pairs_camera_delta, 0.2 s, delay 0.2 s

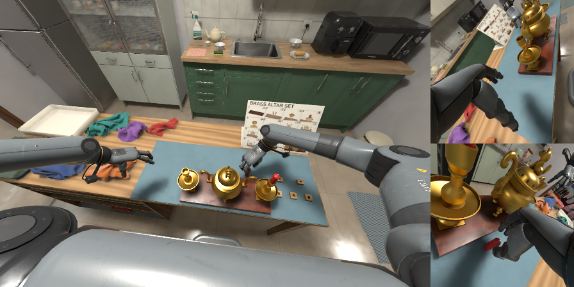R 180 124 744, 0 60 80, -90 34 -26, 38, tips 17 19 124, 26 74 125, 6 74 125, -13 40 66. L -333 103 620, 0 60 80, -79 49 -37, 96, tips 16 13 122, 29 -106 123, 6 -106 125, -13 -40 66. Base. Camera 771, 0 -60 -80

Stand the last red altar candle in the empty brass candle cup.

R: position x=+0 y=+19 z=+26 rotation rx=-0.1 ry=+0.0 rz=+0.0 grip=-8 thumb thumb_x=+0 thumb_y=+5 thumb_z=+0 index index_x=+0 index_y=-5 index_z=+0 middle middle_x=+0 middle_y=-5 middle_z=+0 ring ring_x=+0 ring_y=+0 ring_z=+0 | L: position x=+0 y=+0 z=+0 thumb thumb_x=+0 thumb_y=+0 thumb_z=+0 index index_x=+0 index_y=+0 index_z=+0 middle middle_x=+0 middle_y=+0 middle_z=+0 ring ring_x=+0 ring_y=+0 ring_z=+0 | base forward=+0 left=+0 turn_left=+0.0
